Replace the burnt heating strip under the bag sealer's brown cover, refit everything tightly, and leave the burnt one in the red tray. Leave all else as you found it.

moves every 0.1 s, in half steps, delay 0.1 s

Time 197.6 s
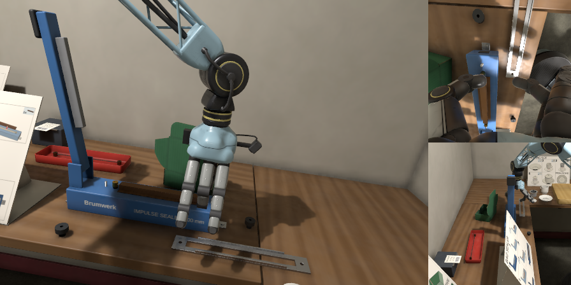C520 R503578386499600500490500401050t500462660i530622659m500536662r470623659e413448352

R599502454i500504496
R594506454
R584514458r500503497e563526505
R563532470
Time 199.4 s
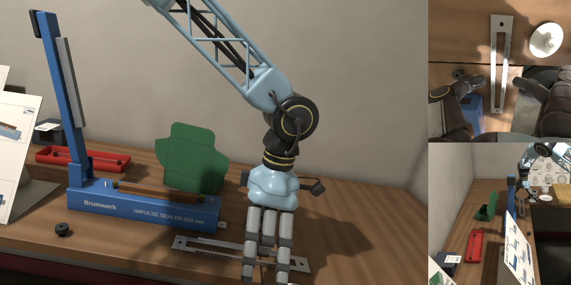C520 R532592372500600500489500401051t500462660i530622659m500536662r470622659e438459355

R464534503
R477530503
R486524501
R496520501
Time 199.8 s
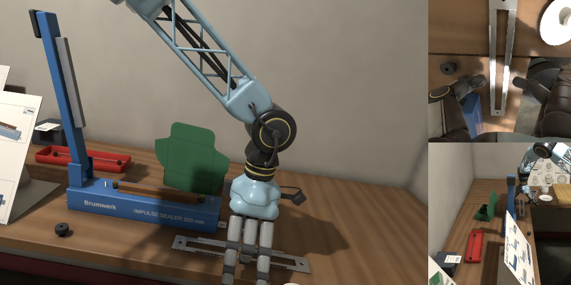C520 R525599373500600500489500401051t500462660i530622659m500536662r470622659e435460357

R500512500
hold
hold
hold
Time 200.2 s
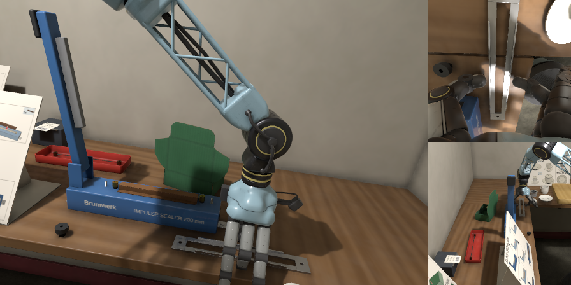C520 R524602373500600500489500401051t500462660i530622659m500536662r470622659e436461357

R500502500
R500504500
R500506500
R500508500
R500508500
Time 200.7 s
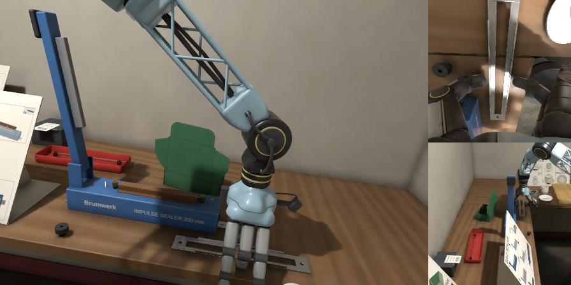C520 R524602373500600500489500401051t500462660i530622659m500536662r470622659e436461358

R500508500
R500500500
hold
hold
hold
